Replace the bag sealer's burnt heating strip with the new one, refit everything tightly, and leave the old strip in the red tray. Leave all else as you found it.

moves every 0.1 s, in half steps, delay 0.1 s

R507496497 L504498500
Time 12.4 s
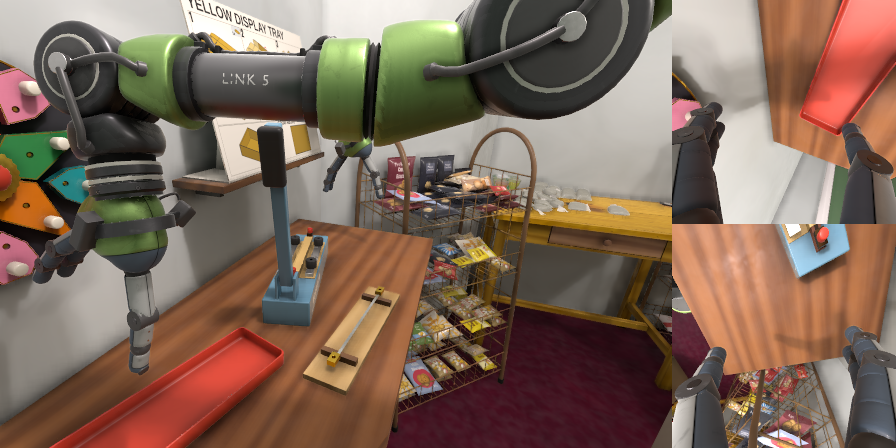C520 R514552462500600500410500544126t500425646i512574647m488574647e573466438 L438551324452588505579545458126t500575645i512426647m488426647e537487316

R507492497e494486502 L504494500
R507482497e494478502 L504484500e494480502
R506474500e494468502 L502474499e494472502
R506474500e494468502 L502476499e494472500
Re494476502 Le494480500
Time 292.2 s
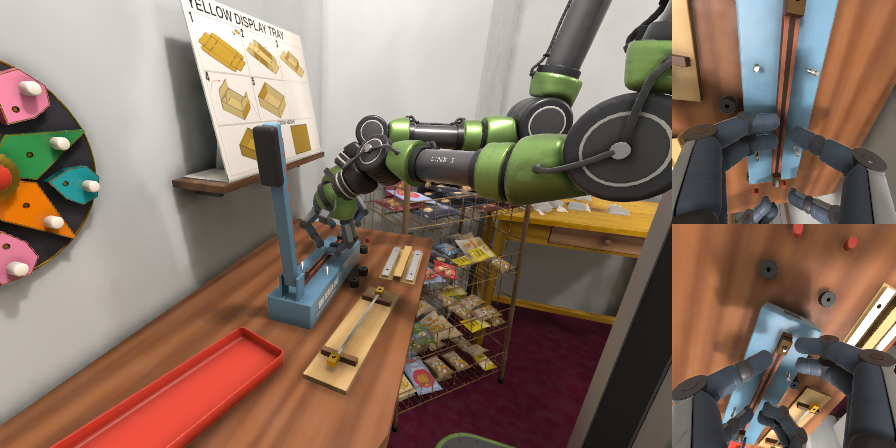C520 R506571439502600500599498515021t500480629i512519631m488518630e608506430 L497573413483598513408479533009t500513630i512487631m488487631e578506335

R501528502
R500524500
R502522499
R502514499
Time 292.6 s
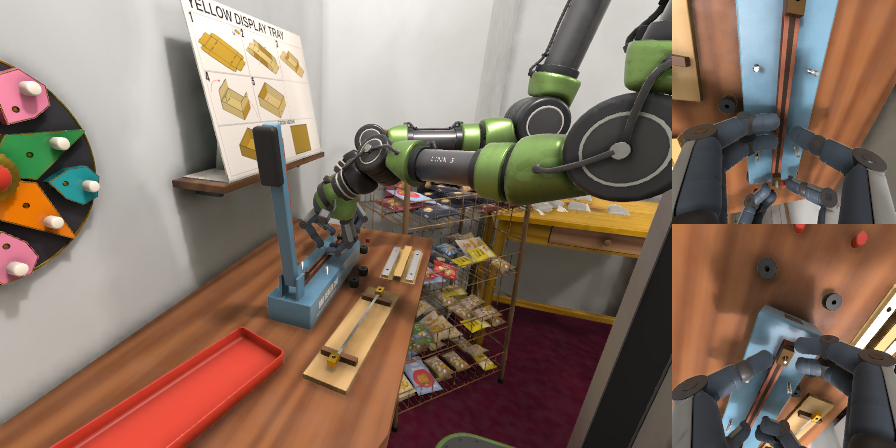C520 R506576440502600500599498515021t500480629i512519631m488518630e607506431 L497573413483598513408479533009t500513630i512487631m488487631e578506335

R504510499
R502504499
hold
hold
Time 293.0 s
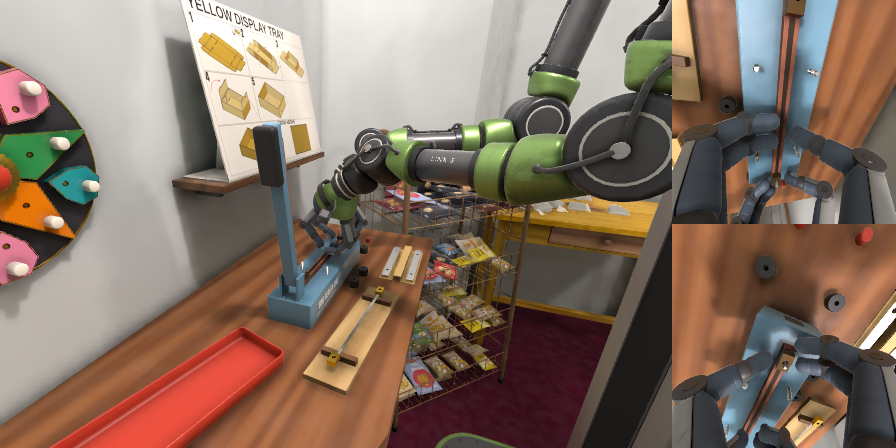C520 R506578440502600500599498515021t500480629i512519631m488518630e606506431 L497573413483598513408479533009t500513630i512487631m488487631e578506335

hold
Rt500505500i500495500m500495500
hold
Rt500505500i500495500m500495500
R501498498t500505500i500495500m500495500
Rt500505500i500495500m500495500
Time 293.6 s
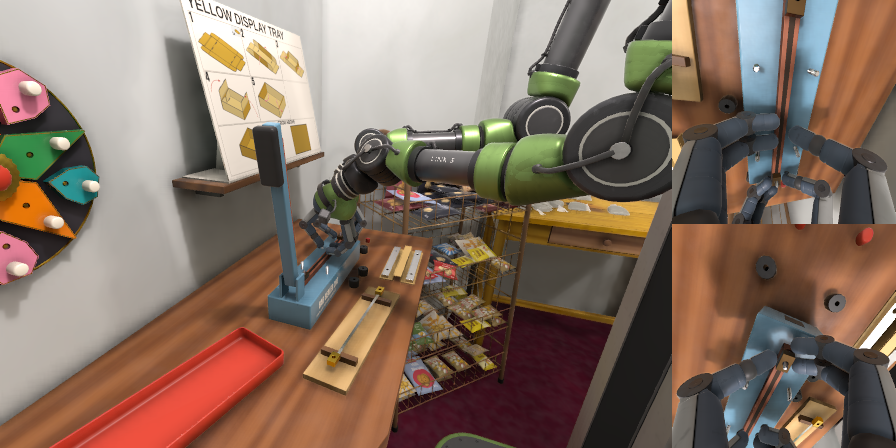C520 R506578440502600500599498515012t500485629i512514631m488514631e606506431 L497573413483598513408479533009t500513630i512487631m488487631e578506335

Rt500505500i500495500m500495500
Rt500499500i500495500m500500499
Ri500495500m500500499
Ri500495500
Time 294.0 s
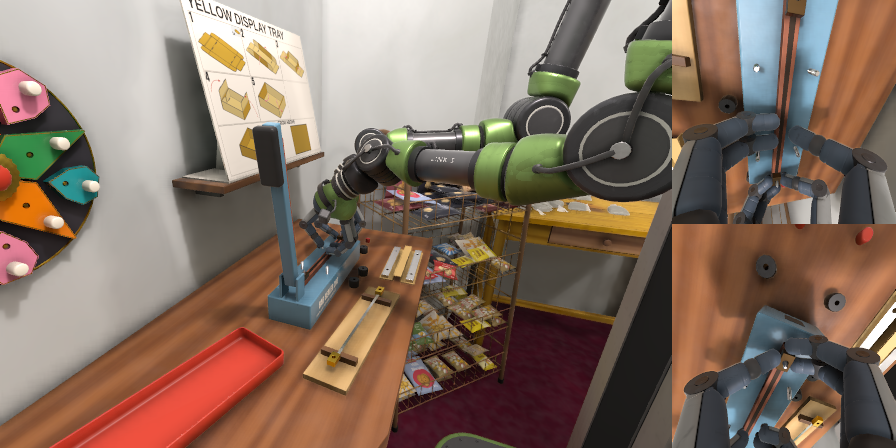C520 R506578439502600500599498515006t500488630i512509631m488512632e606506431 L497573413483598513408479533009t500513630i512487631m488487631e578506335

Rt500504498i500500499m500497499
Rt500506498i500500498m500496499
hold
Rt500503499i500499499
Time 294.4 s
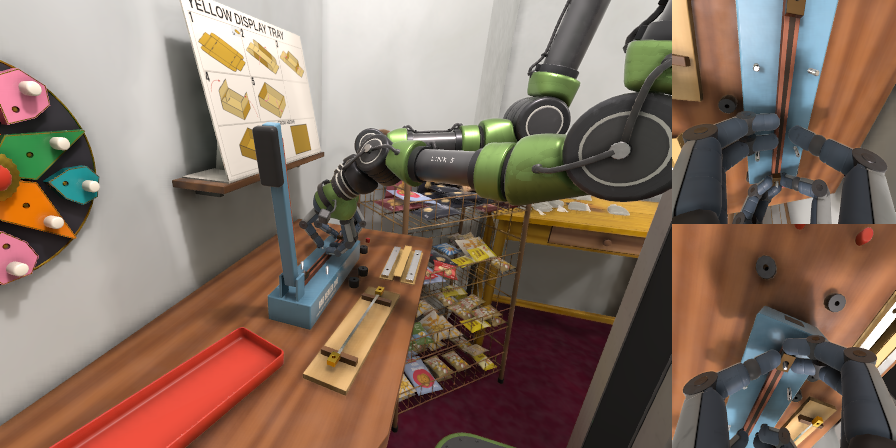C520 R506578440502600500599498515004t500489629i512508630m488513631e606506431 L497573413483598513408479533009t500513630i512487631m488487631e578506335

hold
Rm500495498
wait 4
R501494498
R501490498i500498499
R501486498
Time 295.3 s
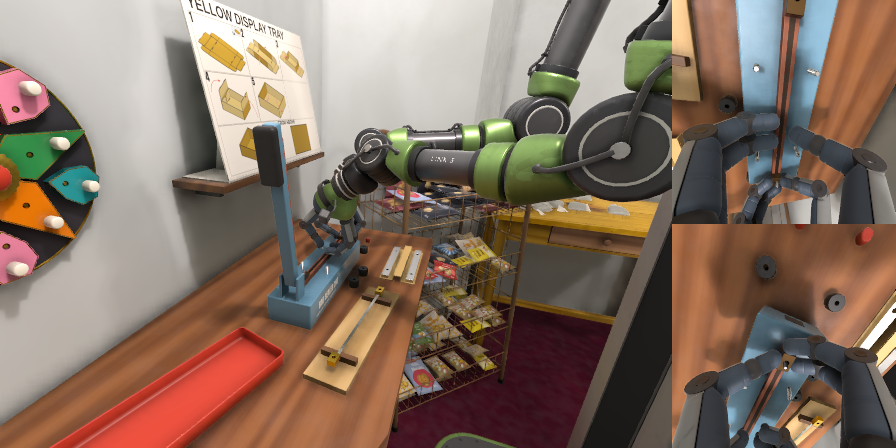C520 R506577439502600500599498515004t500489629i512508630m488513632e606506431 L497573413483598513408479533009t500513630i512487631m488487631e578506335

R502484499
R502484499t500501499i500501500m500496498
R502486499
hold
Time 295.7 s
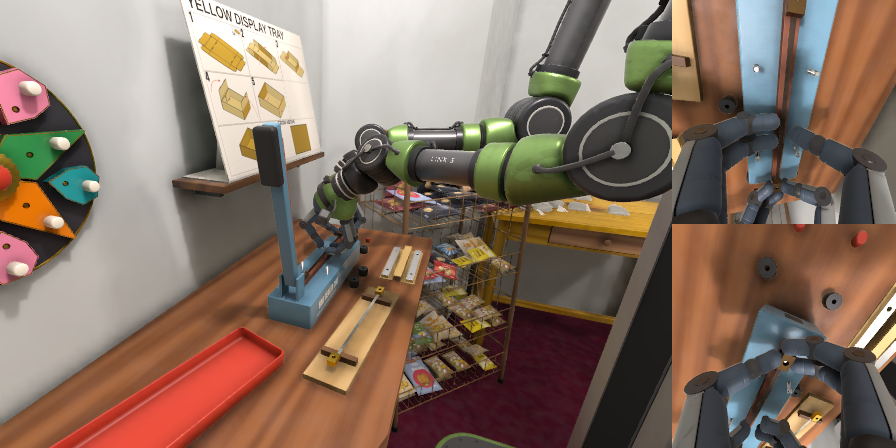C520 R506575439502600500599498515004t500489629i512507630m488513631e607506431 L497573413483598513408479533009t500513630i512487631m488487631e578506335

hold
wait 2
L502504499
L502510499
L502512501
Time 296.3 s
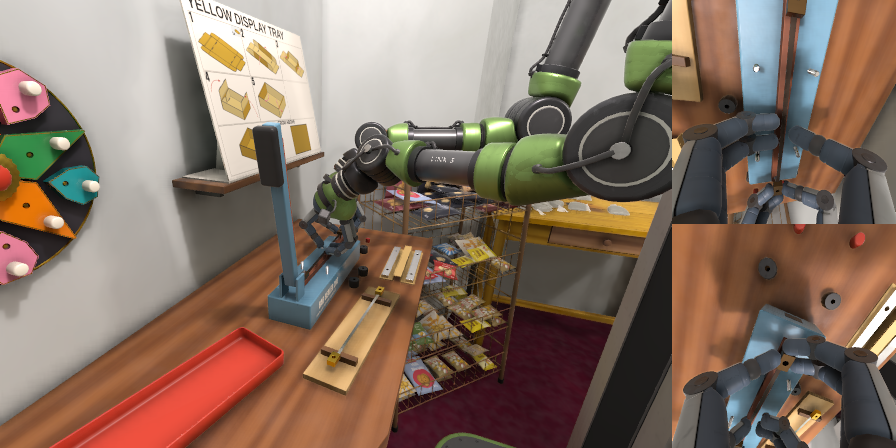C520 R506574439502600500599498515004t500488629i512508630m488512631e607506431 L497574413483598513408479533009t500513630i512487631m488487631e578506335

L502512501
L502510499
hold
L500502500
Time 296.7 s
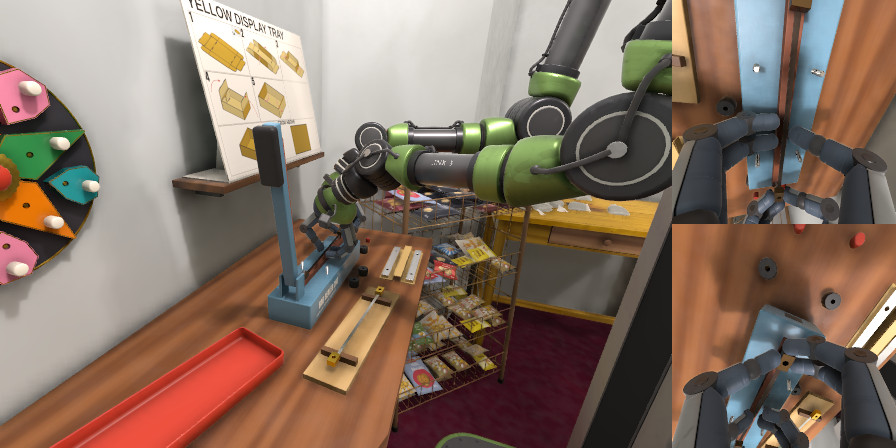C520 R506574439502600500599498515004t500488629i512508630m488512631e607506431 L497576413483598513408479533009t500513630i512487631m488487631e577506335

hold
hold
hold
Lt500496500i500504500m500504500
Lt500495500i500505500m500505500
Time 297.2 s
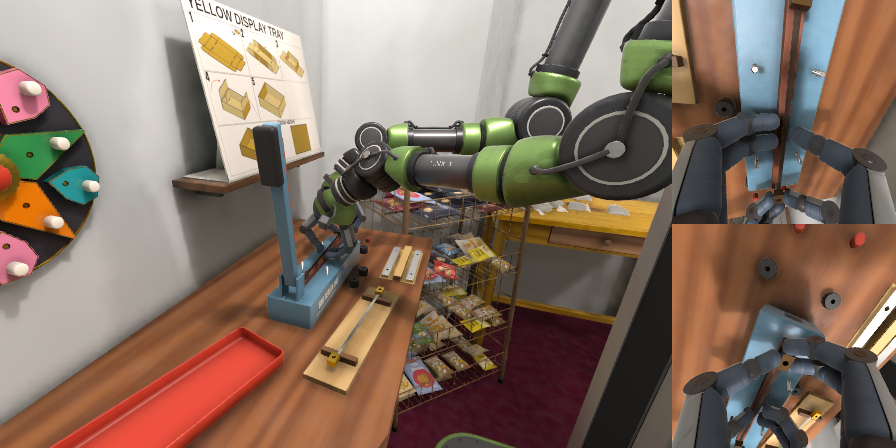C520 R506574439502600500599498515004t500488629i512508630m488512631e607506431 L497576413483598513408479533009t500513630i512487631m488487631e577506335

Lt500495500i500505500m500505500
Lt500495500i500505500m500505500
Lt500499499i500501499m500501499
Lt500498498i500501499m500501499
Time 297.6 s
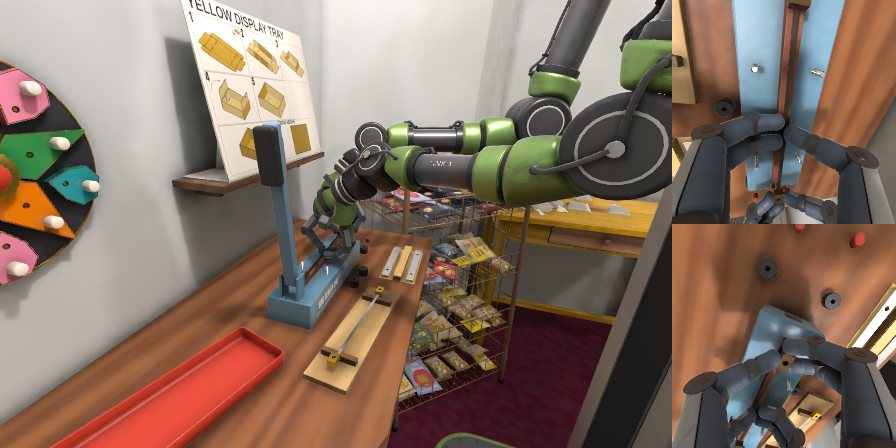C520 R506574439502600500599498515005t500488629i512508630m488512631e607506431 L497576413483598513408479533000t500508630i512492631m488492631e577506335

Lt500498497i500502498m500502498
Lt500497498
Lm500502499
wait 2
Rt500501500m500498499
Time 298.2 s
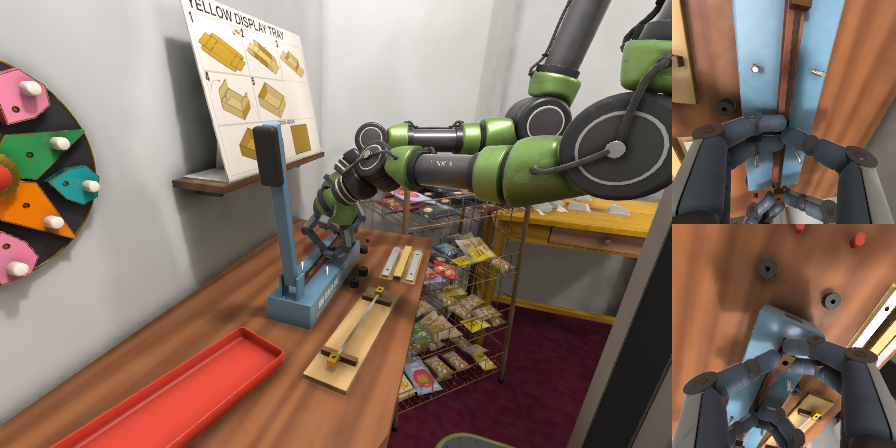C520 R506574439502600500599498515005t500488629i512508630m488512631e607506431 L497576413483598513408479533000t500506627i512493629m488493630e577506335

Rt500500499m500499500
Rt500498500i500502500m500502500
Rt500497500i500503500m500503500
Rt500496500i500505500m500504500
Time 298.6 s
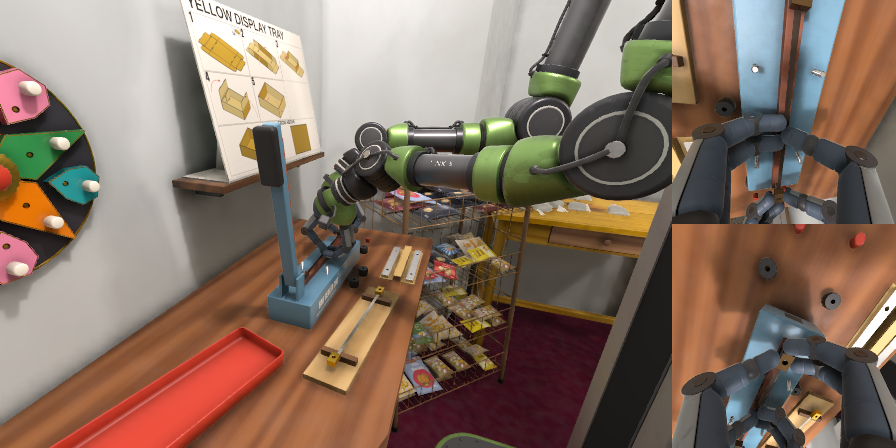C520 R506574439502600500599498515007t500487629i512508630m488513632e607506431 L497576413483598513408479533000t500506627i512493629m488494630e577506335

Rt500494500i500509501m500506500
Rm500504500
Rm500502499
Ri500503500
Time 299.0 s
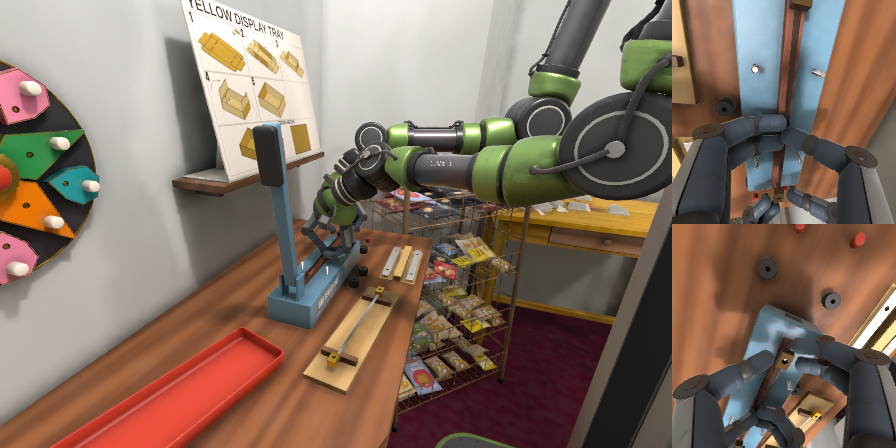C520 R506574439502600500599498515019t500481630i512516631m488518632e607506431 L497576413483598513408479533000t500506628i512493629m488494630e577506335

hold
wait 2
R502496499
R502492499
R502484499
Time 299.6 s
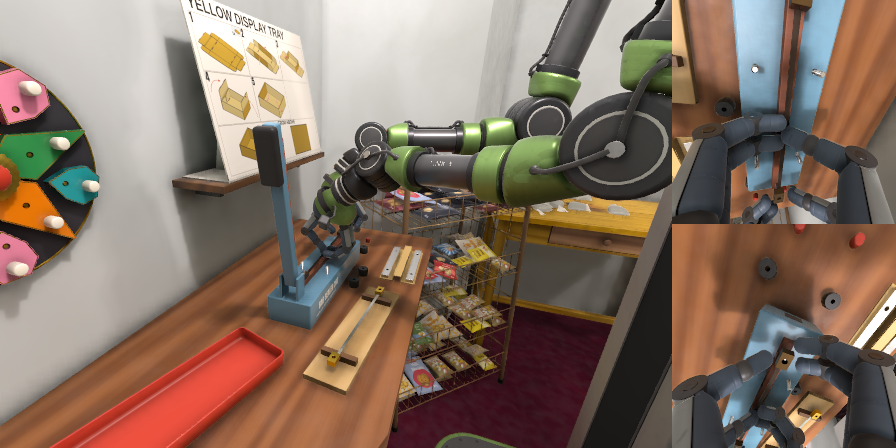C520 R506574439502600500599498515021t500480630i512518630m488518631e607506431 L497576413483598513408479533000t500506628i512493629m488494630e577506335

R503478503 L502496499498500501500
R505474509 L502494499496500501500
R508472519 L502492499494500502500
R512474528 L502492499492500502500
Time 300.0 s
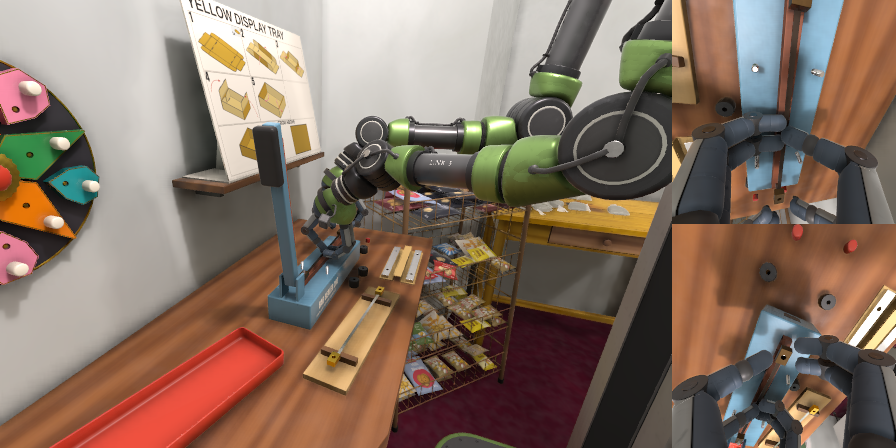C520 R506571440502600500599498515021t500480630i512518630m488518631e607506431 L497576413482598512408479534000t500506628i512493630m488494630e577506336

R515478537 L502490499492500502500
R519484542 L502488499495500504500i500501500
R518490540 L502486499
R515494531 L501484498498498501500
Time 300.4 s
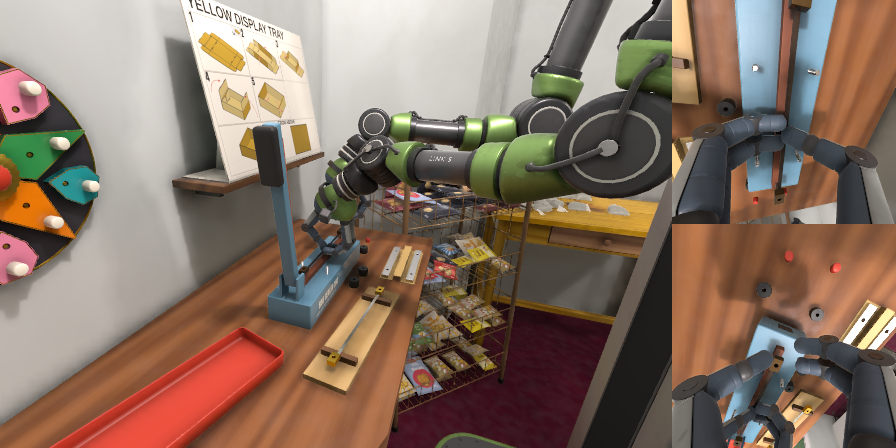C520 R508567447502600500599498515021t500480630i512518630m488518631e609506431 L497574413481598508408479534000t500506628i512494630m488494630e577506336

L501482498
L502486499
hold
L502496499
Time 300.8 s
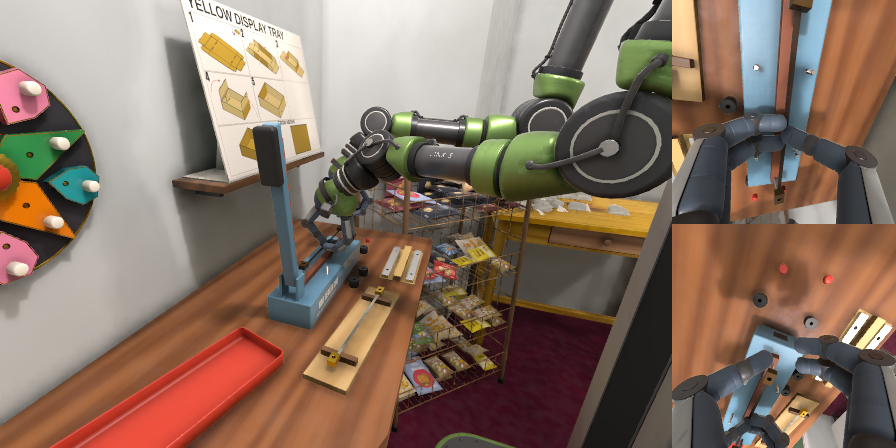C520 R510567450502600500599498515021t500480630i512518630m488518631e610506432 L497572413481598507408480534000t500506628i512494630m488494630e577506336

hold
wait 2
Rt500501500i500499500m500499500 L513482488502488499500
Rt500503498i500498499m500498499 L524466476505472496500
R502498499t500501500i500499500m500499500 L544462458508444493500
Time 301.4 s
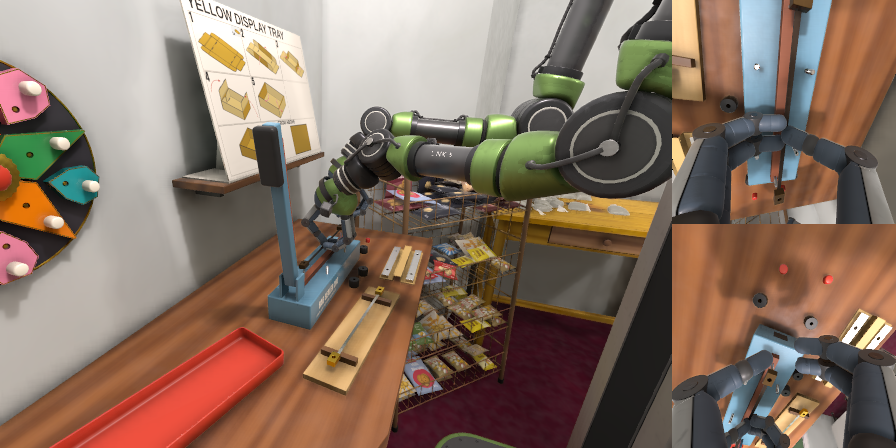C520 R510567450502600500599498515021t500480630i512518630m488518631e610506432 L497571413481598507408480532000t500506628i512494630m488494630e577506336

Rt500503498i500498499m500498499 L560470441512422490500
Rt500502501i500498501m500498501 L566482428514404490500
Rt500501500i500499500m500499500 L567490424516396491500
Rt500503499i500498499m500498499 L562498421516394491500
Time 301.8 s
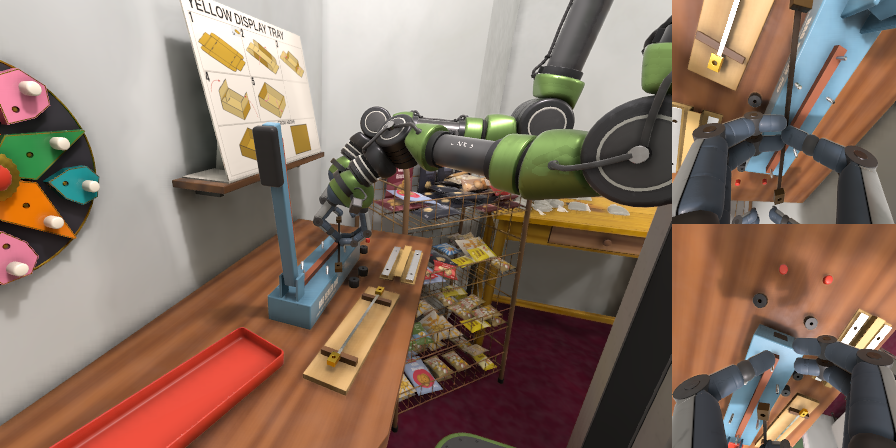C520 R510567450502600500599498515016t500483628i512516630m488516630e610506432 L506566404483598506402484493000t500506628i512494630m488494630e582507331

Rt500501500i500499500m500499500 L557504418517394493500
Rt500500501 L548510417517394493500
L541514415517394495500
L531518416520394496500
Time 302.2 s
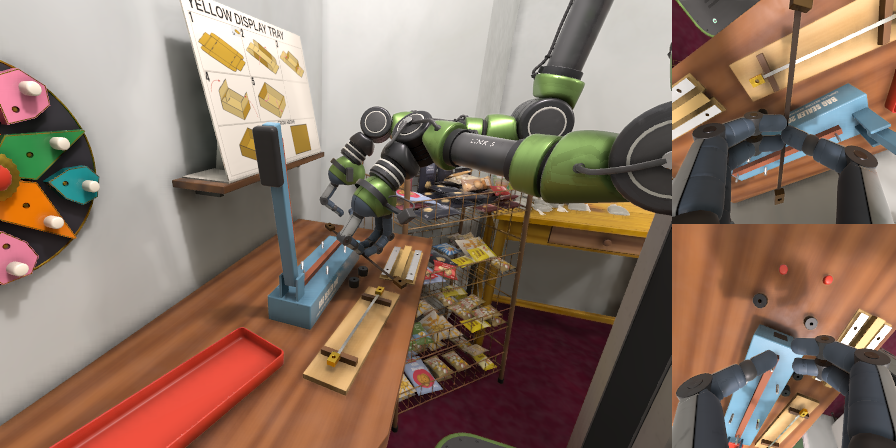C520 R510567450502600500599498515013t500485629i512515630m488515630e610506432 L516566391483598507424492435000t500506628i512494630m488494630e585507326

L523522414520394498500
L513526417522394498500
L505526417524396497500
L495526420526396496500
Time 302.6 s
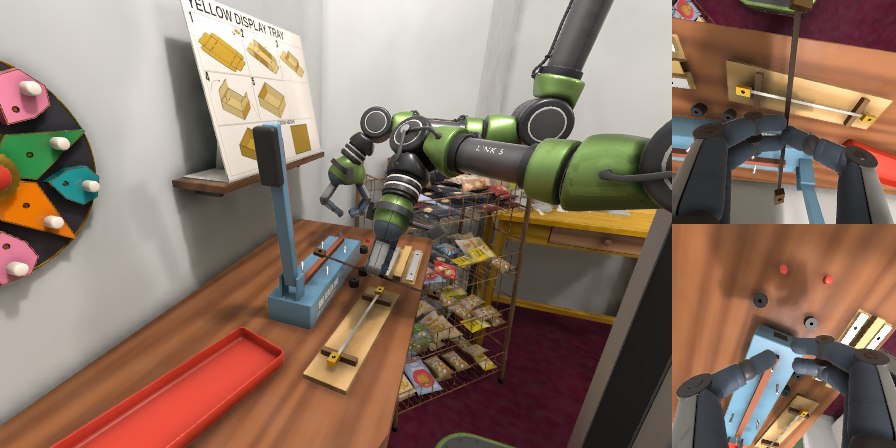C520 R510567450502600500599498515014t500484630i512515630m488515631e610506432 L520570377480598508477503403000t500506628i512494630m488494630e589507322

L489526422526396496500
L482526424525396495500
L475526428527398494500
L467522431527398492500
